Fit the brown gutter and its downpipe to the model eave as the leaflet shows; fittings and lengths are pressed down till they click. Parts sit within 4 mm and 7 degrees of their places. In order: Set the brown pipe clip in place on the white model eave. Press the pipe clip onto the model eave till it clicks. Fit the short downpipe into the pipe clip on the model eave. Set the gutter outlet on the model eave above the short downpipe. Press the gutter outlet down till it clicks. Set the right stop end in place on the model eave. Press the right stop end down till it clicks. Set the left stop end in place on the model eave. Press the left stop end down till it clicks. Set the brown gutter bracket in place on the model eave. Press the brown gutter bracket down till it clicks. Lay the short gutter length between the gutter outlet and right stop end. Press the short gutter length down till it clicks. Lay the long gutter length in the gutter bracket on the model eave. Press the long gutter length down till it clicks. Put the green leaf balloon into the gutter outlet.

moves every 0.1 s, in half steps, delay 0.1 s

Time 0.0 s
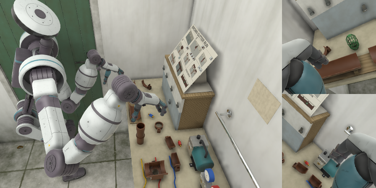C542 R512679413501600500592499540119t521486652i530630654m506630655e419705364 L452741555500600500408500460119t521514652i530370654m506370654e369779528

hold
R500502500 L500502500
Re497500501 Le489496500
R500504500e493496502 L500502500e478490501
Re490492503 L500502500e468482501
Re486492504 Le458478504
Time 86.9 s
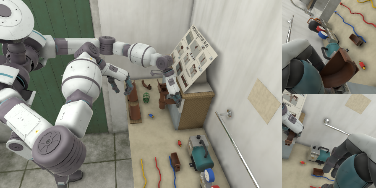C542 R480667441510599504598491482024t521536653i534580654m509580654e446629330 L562723483541591505485501599007t522460653i523422654m509444579e445673567

hold
hold
hold
L500510500
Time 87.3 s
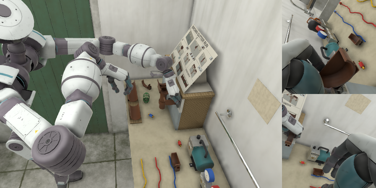C542 R480666441510599504598491482024t521536653i534580654m509580654e446629330 L562725483541591505485501599007t522460653i523422654m509444579e445673567

L500520500
L500524500501500503500
L500520500t501485496i502515496
L502510501t501495499i501505499
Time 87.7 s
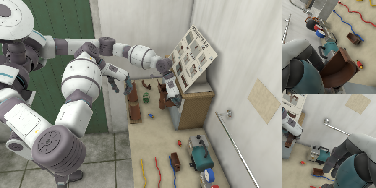C542 R480667442510599504598491482024t521536653i534580654m509580654e446629330 L562728483541591506485500599007t522460653i523422654m509444579e445674566

Lt500501500i500499500
hold
Lt500501500
Li500500499
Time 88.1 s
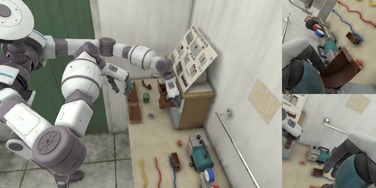C542 R480666442510599504598491482024t521536653i534580654m509580654e446629330 L562729483540591506485500599011t522462653i523420655m509444579e445675566

L500502500t500503500i499498500
Lt500508500i499493500m500501504
Lt500510500i499489500m500502509
Li499493500m500502509
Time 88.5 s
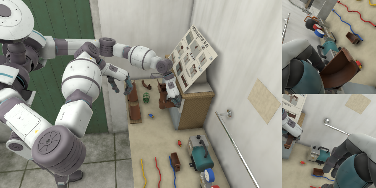C542 R480667441510599504598491482024t521536653i534580654m509580654e446629330 L562729483540591506485500599018t522468653i523415655m509445581e445675566

Li500498500m500500507
Li500501500m500500505
L500496500
L500484500m500500503
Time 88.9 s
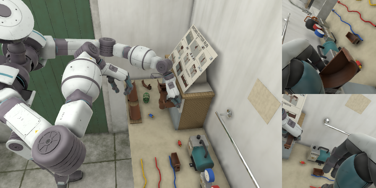C542 R480667441510599504598491482024t521536653i534580654m509580654e446629330 L562729483540591506485500599025t522473653i522410655m509446591e445675566

L500466500
L500446500
L499438504499500502500
L491448518499502508500e501468509
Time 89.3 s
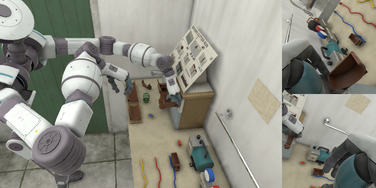C542 R480666442510599504598491482024t521536653i534580654m509580654e446629330 L562722483541591506485500599025t522473653i522410655m509446593e445672566

L487468536497504514500
L488490538497504514500
L491510531498502512500
L497522514
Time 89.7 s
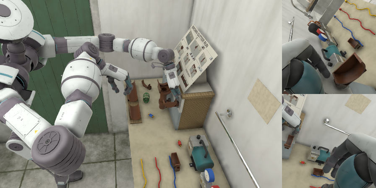C542 R480667442510599504598491482024t521536653i534580654m509580654e446629330 L560716489534594504487501599025t522473653i522411655m509446593e445668568

L501526504501500503500
L503528499
L502528501t499500500
L503538503
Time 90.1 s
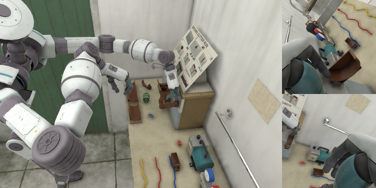C542 R479666441510599504598490482024t521536653i534580654m509580654e446629330 L559719490532595503488501599025t522473653i522411654m509446593e445670568

L505546504
L505546504i500500501
L503542503
L501524503e505492498
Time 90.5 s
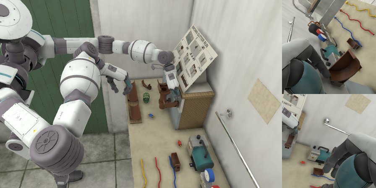C542 R479667442510599504598491482024t521536653i534580654m509580654e445629330 L560720490534594500487504599025t521473653i522411654m509446593e444672568

L499502502e506480502
L487476500e503470510
L476454496e496466518
L468440495
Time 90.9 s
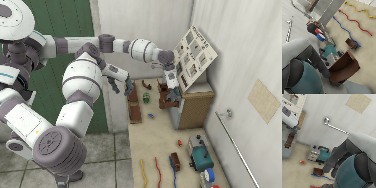C542 R480667441510599504598491482024t521536653i534580654m509580654e446630330 L558719490531595503487501599025t521473653i522410655m509446593e444670569

L463452495
L475482498
hold
hold
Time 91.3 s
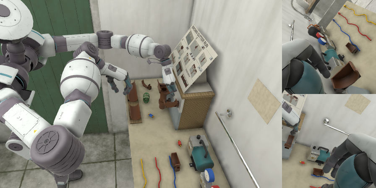C542 R479666441511599504598490482024t521536653i534580654m509580654e445629330 L552710490532595504487500599025t521473653i522410655m509446593e442665574

hold
hold
L496498501 B500498502
B499494509
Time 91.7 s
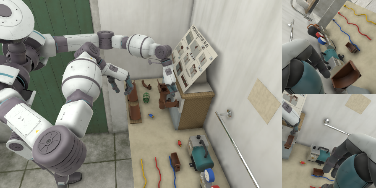C542 R480666441510599504598491482024t521536653i534580654m509580654e446629330 L553710490532595504487500599025t521473653i522410655m509446593e442665574

B498487519
B496479530
B496472538
B495467545
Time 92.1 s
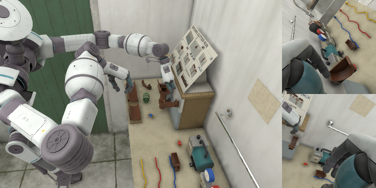C542 R481666445510599505599491489024t521536653i534580654m509580654e455629331 L550710498531595506480500598025t521473653i522410655m509446593e433665573

B495465549
B495463552
B495464551
B495466549
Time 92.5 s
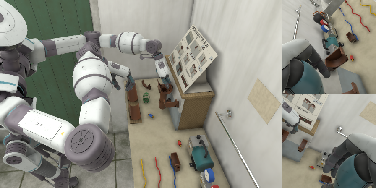C542 R481666449509599506600491503024t521536653i534580654m509580654e472629333 L543710512530595511466500594025t521473653i522410655m509446593e416665571

B496469544
B497474537
B497480527
B498488517
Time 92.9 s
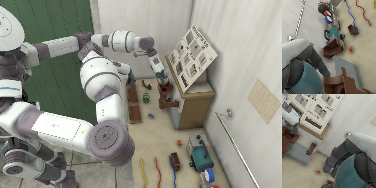C542 R482666453509599507599491514024t521536653i534580654m509580654e485629337 L536710522529595514457500590025t521473653i522410655m509446593e404665567

hold
hold
hold
hold
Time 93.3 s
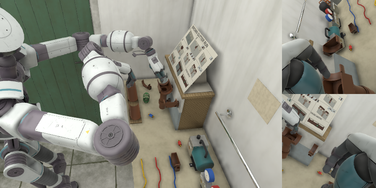C542 R482666454508599507598491515024t521536653i534580654m509580654e486629337 L535710524529595514455500590025t521473653i522410655m509446593e403665567

hold
hold
hold
hold
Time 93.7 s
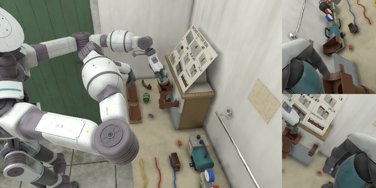C542 R482666454508599507598491515024t521536653i534580654m509580654e486629338 L535710523529595514456500590025t521473653i522410655m509446593e403665567

hold
R503484492 L482492498t500501500i500499500
R506466477 L458482492t500504500i499496500
R513460445 L431470480499496502500
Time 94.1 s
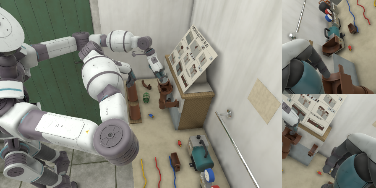C542 R483663452508599507598491515024t521536653i534580654m509580654e485628335 L532709523529595514455500590027t521474653i522409655m509446593e400665569

R518468415 L416472462499490504500e445484542
R524480392 L424490435495480507500e460484530
R528490385 L447514409494472511500e486490510
R533500384 L479536397492466512500e519502488
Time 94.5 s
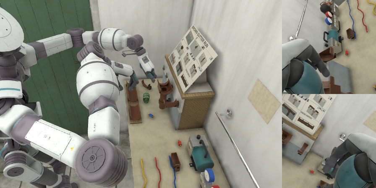C542 R486659436509599507598490515024t521536653i534580654m509580654e478630320 L518706514525596515447500585030t521477653i521407655m509446593e392663575

R534502387 L503552395491464514500e540510472
R533500389 L515558397489464513500e549518462
R531498390 L517556398488464511500e554522456
R528498387 L513556398488464509500
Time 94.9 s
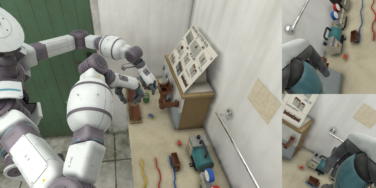C542 R493659411508599507598491515024t521536653i534580654m509580654e456638292 L518717491511599513425499567031t521477653i521407655m509446593e401665568

R528498387 L513556398489462507500
R528500387 L515556399489462507500
R529506389 L515558399487462506500
R529516396 L515560399485464505500e546546438
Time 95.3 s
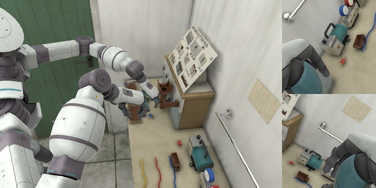C542 R499659388508599507598491515024t521536653i534580654m509580654e435645276 L520728470502600507411499545031t521477653i521407655m509446593e412673557

R526526409 L515560399486464504500e545546433
R516534438 L514558401486464504500
R508536467e461516484 L514560401486462504500
R502524488 L513560403487462502500
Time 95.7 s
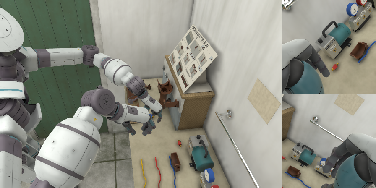C542 R502664375508599507598491515024t521536653i534580654m509580654e422648270 L522739452498600499403499524031t521477653i521407655m509446593e418680547

R503508499 L515560404487462500500
L519560405487464500500e527558412
L527562408487466500500e525552405
L543562422488470498500e525544405
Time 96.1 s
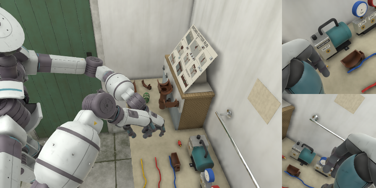C542 R502666374509599507598490515024t521536653i534580654m509580654e420649269 L526750432499599489400499499031t521477653i521407655m509446593e425693530

L558560438491474497500
L575554463494482498500
L584546483496488499500
L590538502
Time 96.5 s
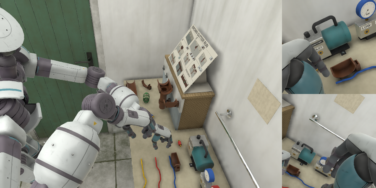C542 R502666374509599507598490515024t521536653i534580654m509580654e420649269 L539761421501599483401498483031t521477653i521407655m509446593e430700511

L586534509e524488432
L573524511
L554516511
L527510508
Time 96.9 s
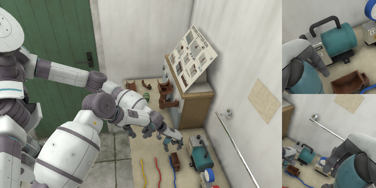C542 R502666374509599507598490515024t521536653i534580654m509580654e420649269 L554767421501598482402498482031t521477653i521407655m509446593e435698496

hold
hold
hold
hold
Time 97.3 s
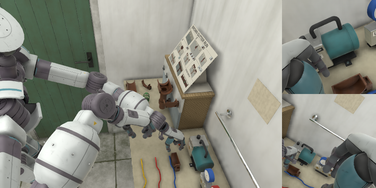C542 R502666374509599507598490515024t521536653i534580654m509580654e420649269 L556768422502598482402499482031t521477653i521407655m509446593e435698493

L501520503
L503538503
L501552503
L502548501
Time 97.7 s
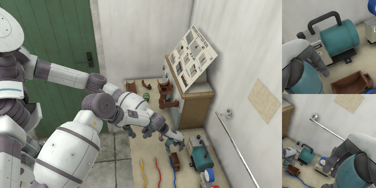C542 R502666374509599507598490515024t521536653i534580654m509580654e420649269 L557773422502598483402499482031t521477653i521407655m509446593e435699492

L499544502
L500538500e496510488
L500522500501500498500e498504493
Le501498498
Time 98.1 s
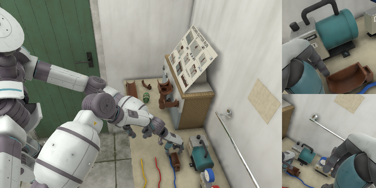C542 R502666374509599507598490515024t521536653i534580654m509580654e420649269 L557781423502598482402499482031t521477653i521407655m509446593e434703489

L500500500
Lt500497500i500504500
Lt500494500i501507500
Li501507500
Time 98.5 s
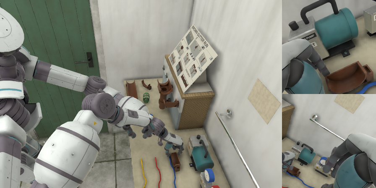C542 R502666374509599507598490515024t521536653i534580654m509580654e420649269 L557782423503598483402499482026t521474653i522410655m509446593e434702488

Lt500495500i501507500
Lt500496500i501507500
Lt500496500i501507500
Lt500496500i500507500
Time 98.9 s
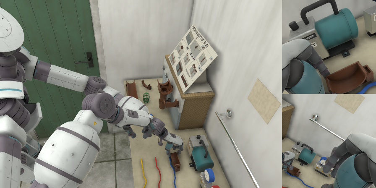C542 R502666374509599507598490515024t521536653i534580654m509580654e420649269 L557782423503598483402500482018t521470653i523418655m509446593e434702488

Lt500496499i500505499
Lt501488497i502512496m500500497
Lt502480494i503519493m500501496
L500498500t502478494i503520493m500501496
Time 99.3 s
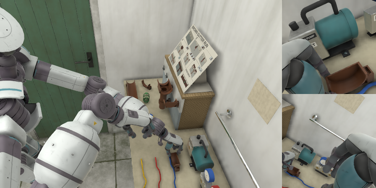C542 R502666374509599507598490515024t521536653i534580654m509580654e420649269 L557782423503598483402500482015t521468653i523420655m509446591e434702488

L500488500t502478494i503521493m500500496
L500476500m500500496
L499464502m500500496
L500458500m500500496
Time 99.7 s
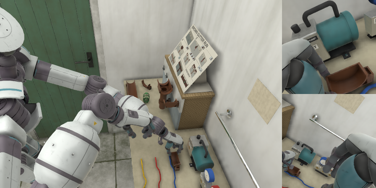C542 R502666374509599507598490515024t521536653i534580654m509580654e420649269 L557778423503598483402500482014t521468653i523421655m509446586e434702489

L500462500
L500472500m500500496
L500486500
hold
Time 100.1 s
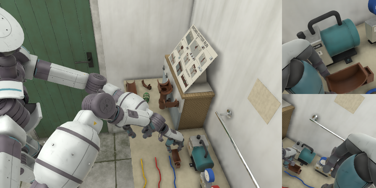C542 R502666374509599507598490515024t521536653i534580654m509580654e420649269 L557772423503598483402500482014t521468653i523421655m509446581e435699493

Lm500499498
hold
hold
L500480500500496500500
L500456500500494500500e508476513
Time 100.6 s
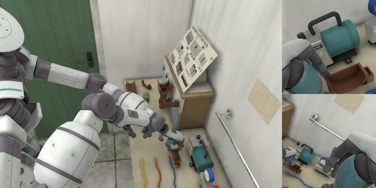C542 R502666374509599507598490515024t521536653i534580654m509580654e420649269 L557772423503598483402500482015t521468653i523421655m509445579e435699492

L500422500500490500500e520444526
L499404502500486500500e522432527
L498390499499482502500e520436522
L499386497499482502500e517446512
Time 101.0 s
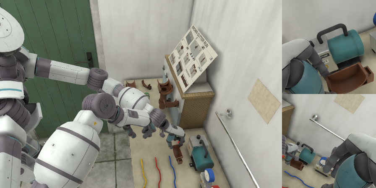C542 R502666374509599507598490515024t521536653i534580654m509580654e420649269 L557758423504598483403500475015t521468653i523421655m509445579e438691497

L499386497499482502500e519430511
L501382498500484500500e522414510
L500380500500482500500e518416504
L499384502499482502500e516426497
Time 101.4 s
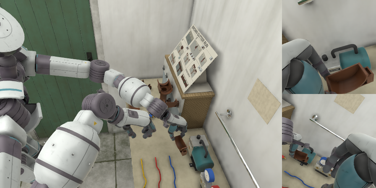C542 R502666374509599507598490515024t521536653i534580654m509580654e420649269 L557735423507598483407500463015t521468653i523421655m509445579e441677500

L500384500499482502500e517412495
L500382500499484502500e515406495
L499384502500482500500e510418491
L496386511500482500500e506416496
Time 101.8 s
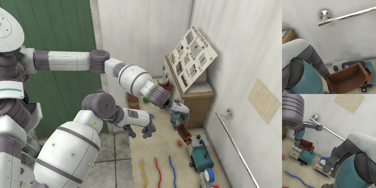C542 R502666374509599507598490515024t521536653i534580654m509580654e420649269 L557712423508598484412499452015t521468653i523421655m509445579e444660500

L490396533500480500500e500412513
L483408560500478500500e492426533
L476436585499476502500e484456556
L472462603499478502500e480480574
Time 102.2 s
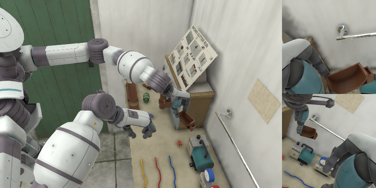C542 R502666374509599507598490515024t521536653i534580654m509580654e420649269 L555691429511598485420500440015t521468653i523421655m509445579e444644502

L471486611499480502500e475494582
L470496613500482500500e470500585
L470500613500482500500e466500583
L469504612499482502500e465504581
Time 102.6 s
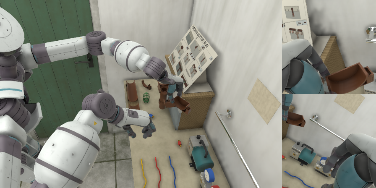C542 R503666374509599507598490515024t521536653i534580654m509580654e420649269 L550686450513598486430500429015t521468653i523421655m509445579e439641518

L469502612499482502500e464504576
L470498613500482500500e461500573
L470500613500484500500e458500570
L469502612499484502500e457502567
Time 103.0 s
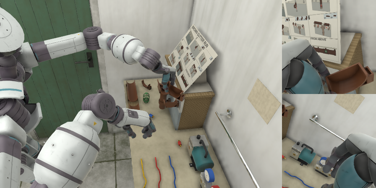C542 R502666374509599507598490515024t521536653i534580654m509580654e420649269 L544686473515598487439499421015t521468653i523421655m509445579e432642534

L469502612499482502500t503478495i503521494m500499500e458502564
L469502610502482501500e457502561
L469500610502482501500e456502559
L471496611500482500500e453500555
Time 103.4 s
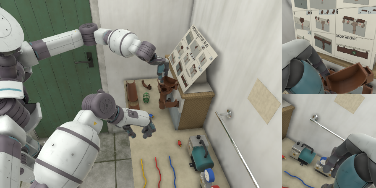C542 R502666374509599507598490515024t521536653i534580654m509580654e420649269 L537687495516598489449499414015t521467653i523420655m509444579e423643548

L469500612500482500500e453502553
L469500612500482500500e452502551
L469502612500482500500e453502549
L471500611500482500500e452500545
